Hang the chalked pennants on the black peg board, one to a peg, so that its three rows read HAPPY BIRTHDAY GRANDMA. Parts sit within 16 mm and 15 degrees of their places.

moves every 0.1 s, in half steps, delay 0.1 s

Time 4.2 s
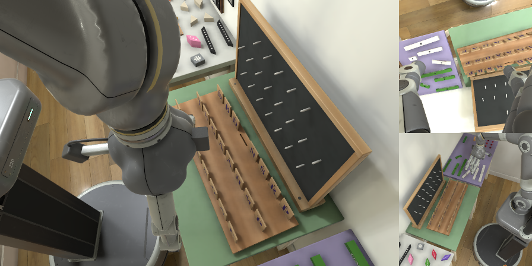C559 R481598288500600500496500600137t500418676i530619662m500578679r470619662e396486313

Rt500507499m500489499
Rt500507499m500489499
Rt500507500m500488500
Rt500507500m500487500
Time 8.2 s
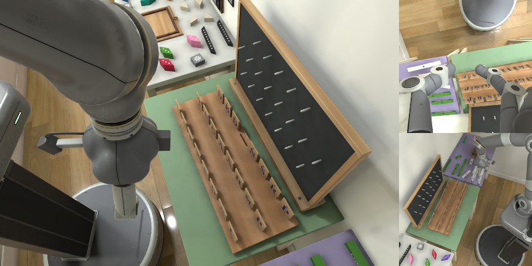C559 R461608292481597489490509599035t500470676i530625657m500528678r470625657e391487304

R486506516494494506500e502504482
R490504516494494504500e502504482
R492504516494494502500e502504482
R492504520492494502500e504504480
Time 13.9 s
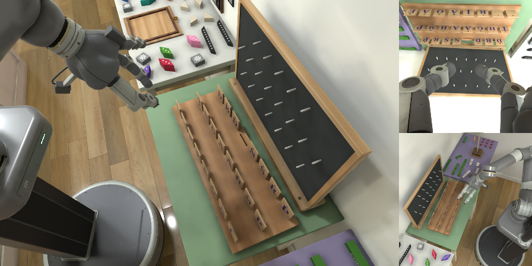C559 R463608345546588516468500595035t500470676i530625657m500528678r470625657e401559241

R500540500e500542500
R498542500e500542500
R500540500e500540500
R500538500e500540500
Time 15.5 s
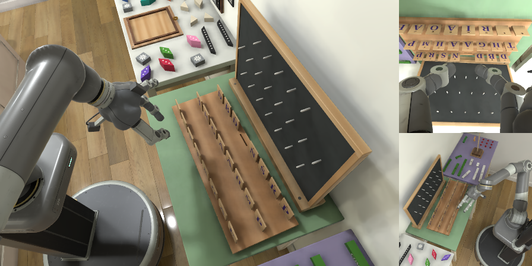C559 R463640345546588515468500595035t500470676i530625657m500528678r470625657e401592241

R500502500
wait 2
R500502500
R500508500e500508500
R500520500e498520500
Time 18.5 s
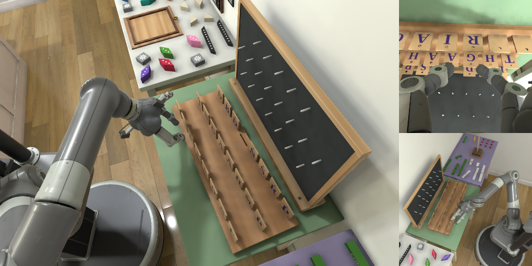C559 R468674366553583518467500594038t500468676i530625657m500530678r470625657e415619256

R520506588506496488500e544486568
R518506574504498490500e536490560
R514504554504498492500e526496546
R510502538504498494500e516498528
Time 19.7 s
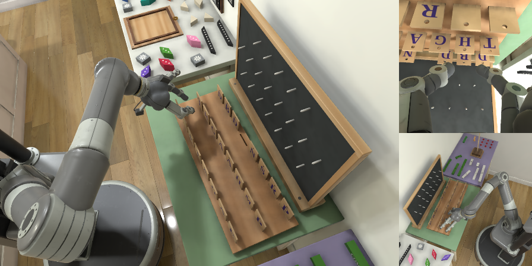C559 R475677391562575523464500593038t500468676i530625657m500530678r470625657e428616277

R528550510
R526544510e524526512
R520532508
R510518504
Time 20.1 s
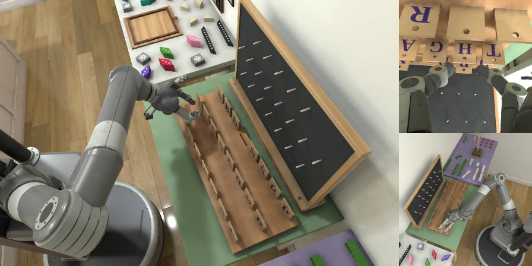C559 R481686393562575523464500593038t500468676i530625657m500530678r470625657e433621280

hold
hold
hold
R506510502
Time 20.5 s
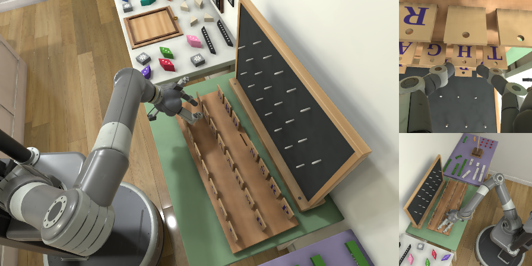C559 R482688393562575523464500593038t500468676i530625657m500530678r470625657e433621280

R514522506
R518528508
R518524508t500504500m500495500
R518516506t500505500
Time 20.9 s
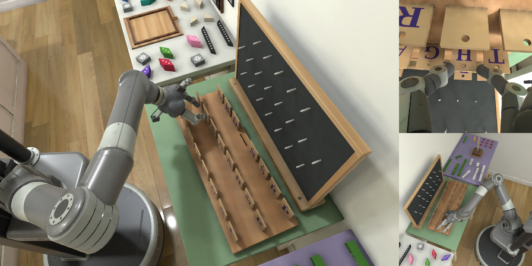C559 R484692395562575523464501593038t500468676i530625657m500530678r470625657e436623282

R516508506m500495500
R508504504t500502500i500499501m500497499r500499501
Rt500502500i500496503m500497499r500496503
Ri500495504r500495504
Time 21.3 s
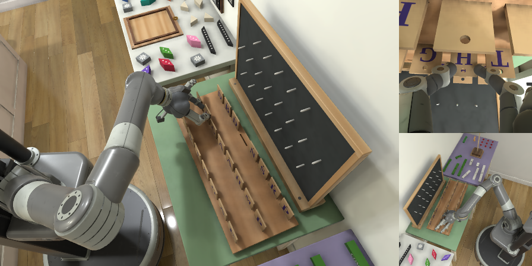C559 R487694396562575523464500593030t500472676i530624657m500525678r470624657e437624283

Ri500495504r500495504
Ri500497503r500497503
R498498498i500497502r500497502
hold
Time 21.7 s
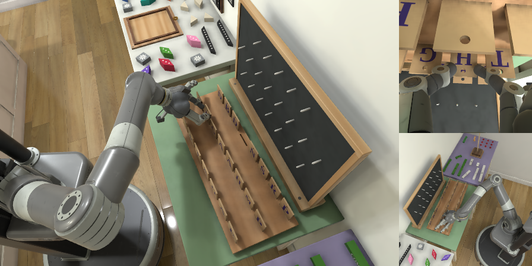C559 R487694396562575523464500593030t500472676i530619662m500525678r470619662e437624283

hold
R498500500
hold
R496494498
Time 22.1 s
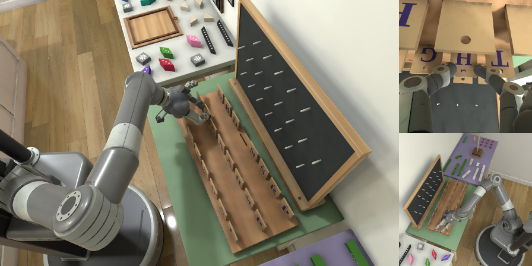C559 R487694395562575523464500593029t500472676i530617663m500525678r470617663e436624283

R494484498e498498496
R498472500
R504460502502502498500
R510440504502502494500
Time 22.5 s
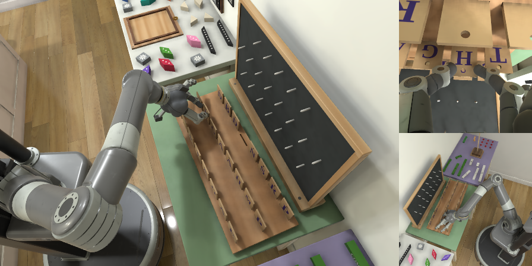C559 R486690395562575523464500593029t500472676i530617663m500525678r470617663e435622282

R516422506502502490500e482474500
R524410508504502488500e482476502
R534406510504502488500e482472506
R542406512504502488500e486474512
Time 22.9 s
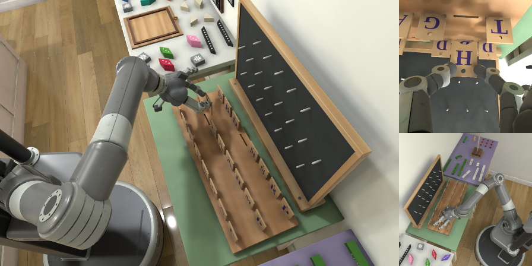C559 R491672397568570524466500594029t500472676i530617663m500525678r470617663e431616283

R548408514504502488500e490478516
R552412512504502488500e492480518
R552410512506502486500e494482520
R552410514506502486500e496484522
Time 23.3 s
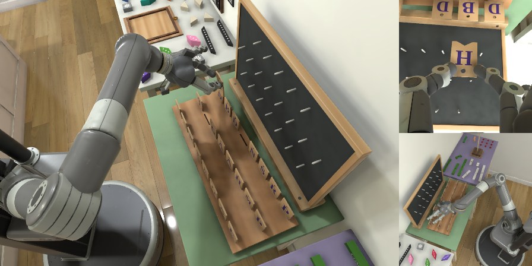C559 R502651400574563525467500595029t500472676i530617663m500525678r470617663e429611286

R552414514504504486500e498486526
R554426514504502488500
R554442514502502492500
R546464512
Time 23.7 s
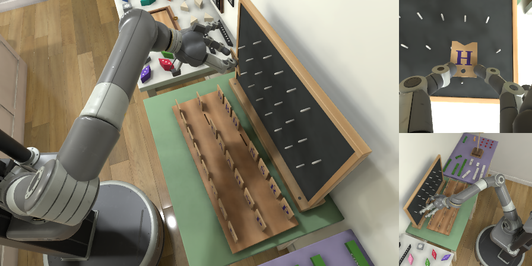C559 R514634403579556526469500595029t500472676i530617663m500525678r470617663e429609293

R534484512502500496500
R518496506
R506500500
hold
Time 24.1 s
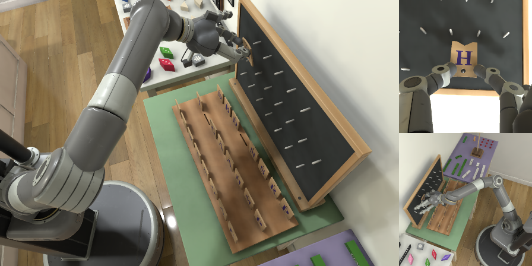C559 R520630405580554526469500595029t500472676i530617663m500525678r470617663e431609296

hold
R510500502
R520498506500498500500e512512510
R522500508e514512512
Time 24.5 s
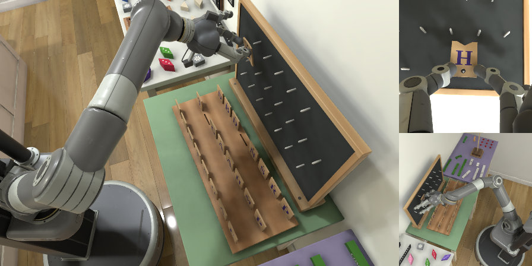C559 R521630405580554526469500595029t500472676i530617663m500525678r470617663e432610297

R520500506e510508512
R518498506e508506514
R520500506r500500501e508506514
R514500502t500500499i500502499m500499500r500502499e506504508
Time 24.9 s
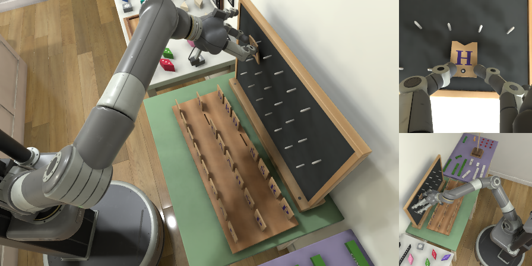C559 R525630407580554526469500595029t500472676i530617663m500525678r470617663e433612299

Rt500498500i500505496m500503500r500505496
Rt500496500i500507495m500505500r500506495
R500500500r500506495
hold
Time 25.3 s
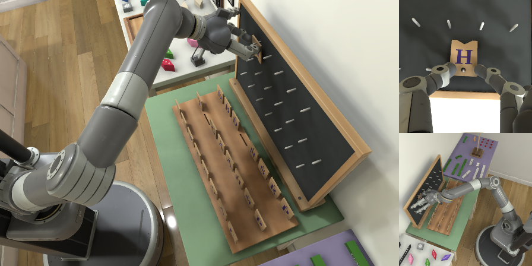C559 R527630407580554526469500595034t500470676i530623658m500528678r470623659e434612300

hold
R504500502
R510500504
R510500504
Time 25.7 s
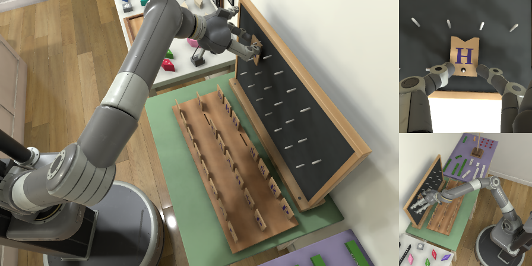C559 R527630407580554526469500595038t500469676i530624657m500530678r470625657e434612300

hold
R486498494
R468500488
R448504476e480486462
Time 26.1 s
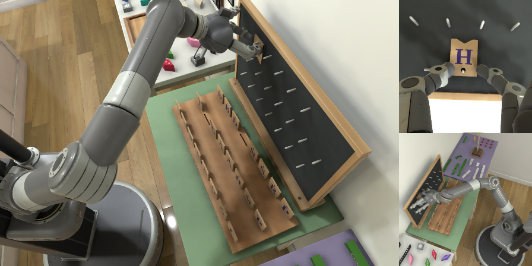C559 R528630407580554526469500595038t500468676i530624657m500530678r470625657e434612300

R436514462498500504500e476488446
R440532442498500506500e474496432
R448548428498498508500e474508420
R454558420496498510500e474516418
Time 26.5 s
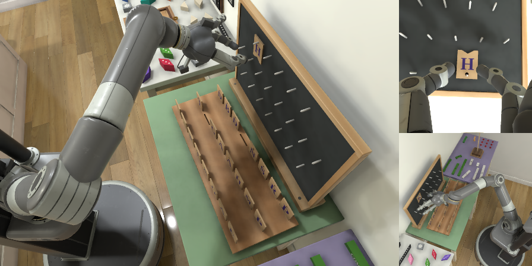C559 R514635397579556526468500595038t500468676i530624657m500530678r470625657e427611284

R454558418496500512500e474518420
R454558420496500512500e472522422
R456558420496498510500e468526422
R456560418496498510500e464528424
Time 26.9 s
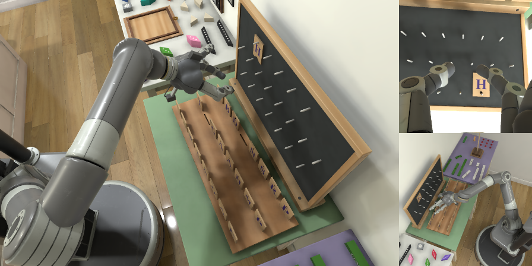C559 R505646382575561526467500595038t500468676i530624658m500530678r470625657e423614270

R454560418496500512500e460530426
R454558420496500512500e456532428
R454558420496498510500e452536430
R454558420496498510500e450538432
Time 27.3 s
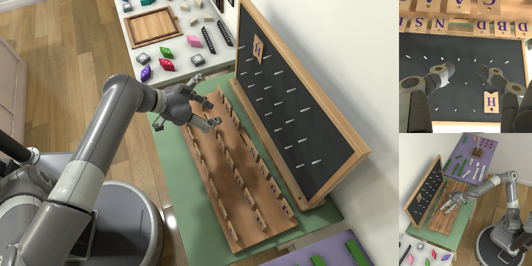C559 R495659364570567525466500594038t500468676i530624658m500530678r470625657e414621254

R456558418496500510500e446540434
R456558420496500510500
R456560422496498512500
R464560436498498510500
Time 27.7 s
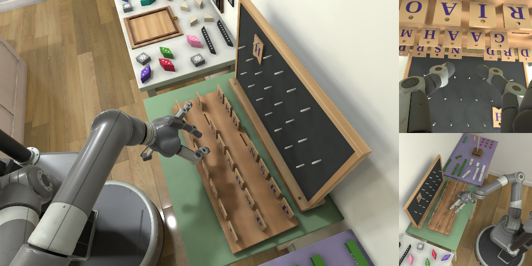C559 R484674344565572524465501594038t500468676i530624658m500530678r470625657e398632235

R476562452498500508500
R490554476e486526484
R500542494e504520494
R504522500
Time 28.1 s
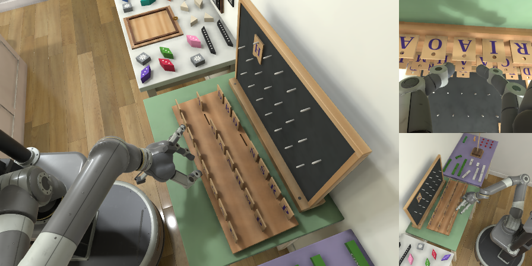C559 R479686335562575524464500593038t500468676i530624658m500530678r470625657e393639230

hold
hold
hold
R506510504
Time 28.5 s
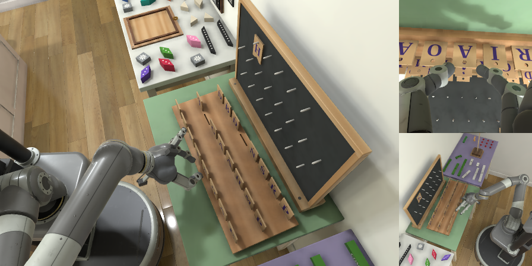C559 R480688335561575523464500593038t500468676i530624658m500530678r470625657e394639231

R514522508
R520528508
R520524508t500504500m500496500
R516516508t500505500m500495500
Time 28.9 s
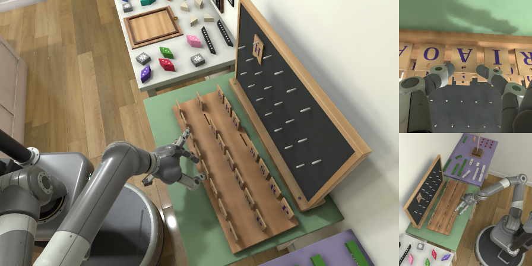C559 R483693337561576523464500593037t500469676i530624658m500529678r470625657e398640232

R514508506m500495500
R508502502r500499501
Rt500502499i500498502m500498499r500497502
R500500500i500497502r500497503
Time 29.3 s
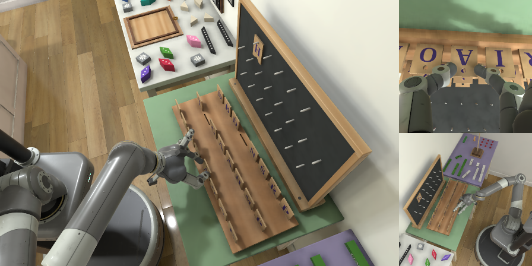C559 R485694338561575523465500594030t500473676i530624658m500526678r470624658e400640233

Ri500497502r500497502
Ri500498501r500495504
R498500500i500497503r500496503
Ri500497503r500497502
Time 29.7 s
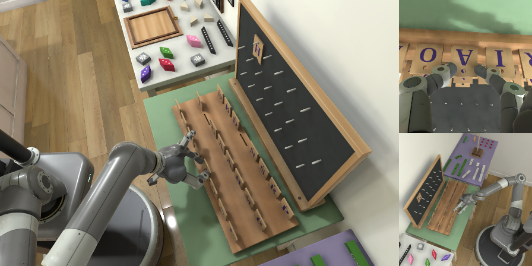C559 R485694338561575523465500593030t500473676i530620660m500526678r470619662e400640233

R498500500
Ri500499500r500499501
R498498500
R496492498i500499500
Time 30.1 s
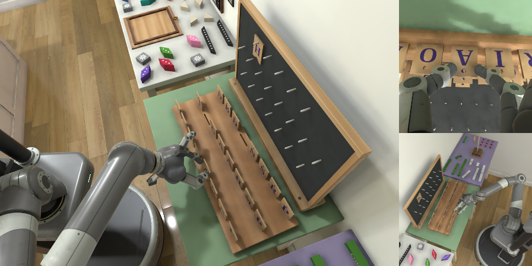C559 R485694338561575523465500593030t500473675i530617663m500526678r470617663e399640233

R494486498
R498472500500500498500e496496498
R504458502e500492502
R510442504502502496500
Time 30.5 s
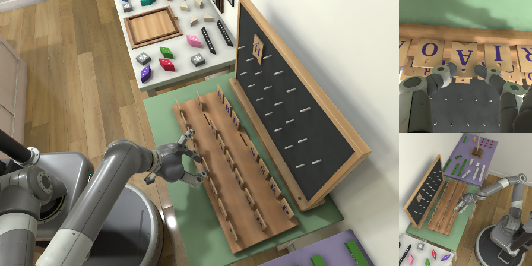C559 R485688338562575523465500593030t500473675i530617663m500526678r470617663e398639233

R518424508502502494500
R524414520502502492500
R532414534504502490500e526468528
R540424552504500490500e542470540
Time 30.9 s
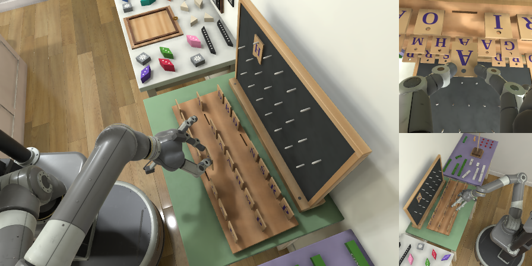C559 R489672341566571524466500594030t500473675i530617663m500526678r470617663e399633236

R544436564504500490500e552466552
R546440572504502490500e554464560
R546440572502502490500e550462562
R546442572502502490500e546466564
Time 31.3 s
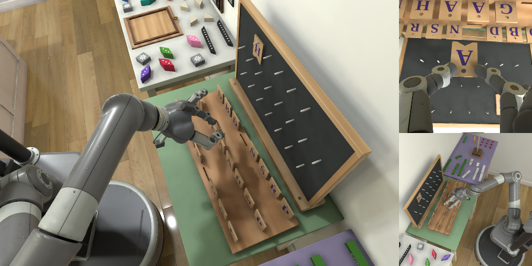C559 R500656357571566525467500594030t500473675i530617663m500526678r470617663e412623250

R546440572504502490500
R546440572504500490500
R544440572504500488500
R544442570504502488500e536478568
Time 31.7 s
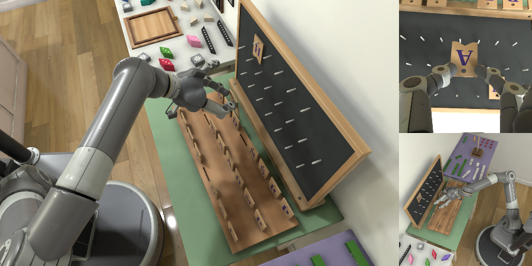C559 R510643373576560526468500595030t500473675i530617663m500526678r470617663e420616265

R546442568504502490500e536484568
R550452560504500492500
R550460548502500492500
R544476530
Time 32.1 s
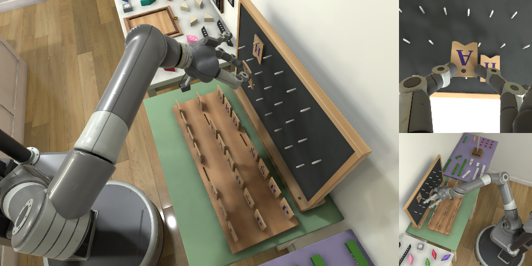C559 R519633386579556526469500595030t500473675i530617663m500526678r470617663e426613277

R534488516
R520496504
hold
hold
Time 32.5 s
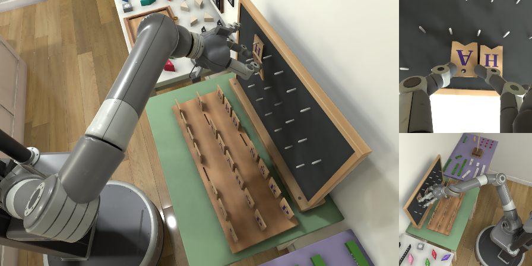C559 R525630389580555526469500595030t500473675i530617663m500526678r470617663e429612284

hold
hold
R510500502
R520500504
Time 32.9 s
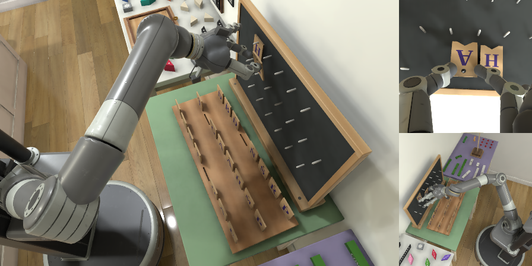C559 R526630389580554526469500595030t500473675i530617663m500526678r470617663e429613284

R522500506e514512512
R518500506
R520500506
R520500506
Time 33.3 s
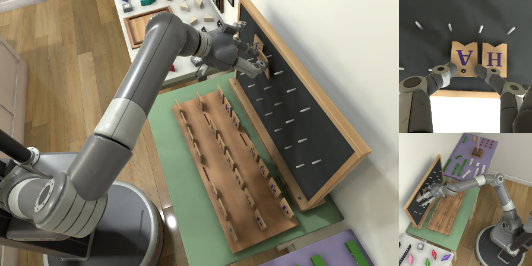C559 R531630391580555526469500595030t500473675i530617663m500526678r470617663e432615287

R512498504t500500501i500502499m500499500r500502498
Rt500497500i500505496m500502500r500505496
Rt500496500i500507495m500504500r500507494
Rt500496500i500506495r500506495
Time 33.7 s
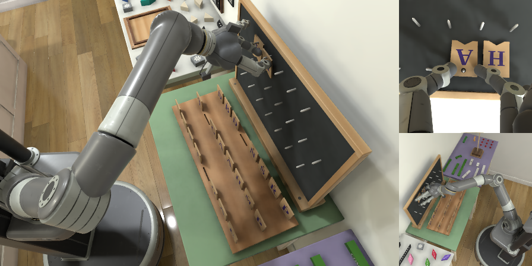C559 R532630391580554526469500595033t500471676i530621660m500527678r470621660e432615288

hold
R502500500
R506500502i500503497
R510500504
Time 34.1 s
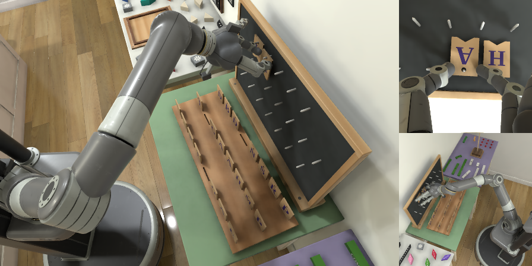C559 R533630391580554526469500595037t500469676i530622660m500529678r470624657e432615288

R508500502
hold
R486498496
R468500490
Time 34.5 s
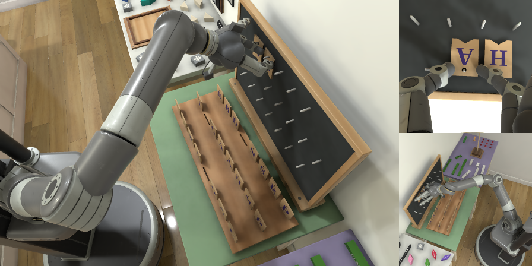C559 R533630391580554526469500595038t500469676i530623659m500530678r470624657e433615288

R452506472e478494458
R446516452500500504500e472500440
R462530428498498506500e472512428
R484544412498498508500e474524422
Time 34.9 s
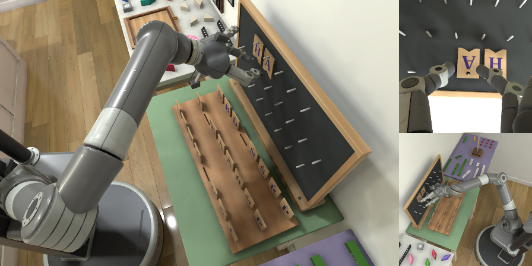C559 R523633381579556526468500595038t500469676i530623659m500530678r470624657e427615276

R496552404498500510500e474530422
R496552402496500510500e472534424
R494550402496498508500e468536428
R496552402498498508500e464536430
